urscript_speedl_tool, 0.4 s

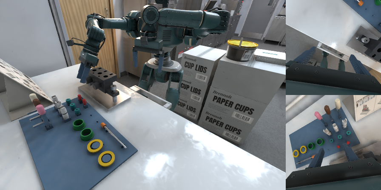R -280 320 600, -37 85 -37, -54 13 83, 61. L 26 264 617, 0 100 0, -89 0 45, 110. Base. Camera 498, 1 56 83, 100 -2 0

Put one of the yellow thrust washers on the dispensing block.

speedl(in_tool([0.000, -0.001, 0.002, 0.00, 0.00, 0.00]), a=5) # right
rq_move(113) # right
speedl(in_tool([0.000, 0.000, 0.000, 0.00, 0.00, 0.00]), a=5) # left
rq_move(0) # left
set_base([0.176, 0.057, 0.483])
